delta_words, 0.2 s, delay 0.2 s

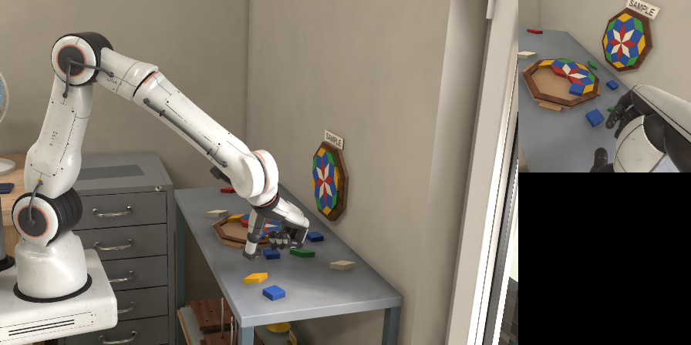R 32 583 1291, -16 97 16, 67 -1 74, 23, tips 24 35 155, 24 98 156, 9 62 105, -14 57 94, -31 56 85. Base. Camera 618, 1 28 96, 100 -3 0

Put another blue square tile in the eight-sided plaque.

R right 5 down 1 near 91 tipnear 1 cw 7 close 1t500500500i500500500m500500500r500500500l500500500 B500500500
